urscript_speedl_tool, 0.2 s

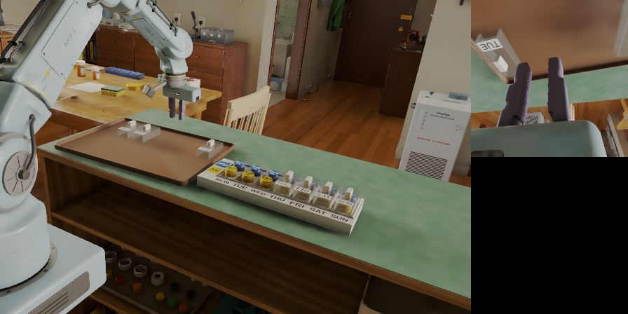R -150 348 1100, 2 100 5, -90 0 43, 20. Base. Camera 469, 3 39 92, 100 -8 0

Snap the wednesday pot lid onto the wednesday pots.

speedl(in_tool([-0.049, 0.232, 0.005, 0.01, 0.03, -0.04]), a=5)
rq_move(184)
set_base([0.000, 0.000, 0.00])
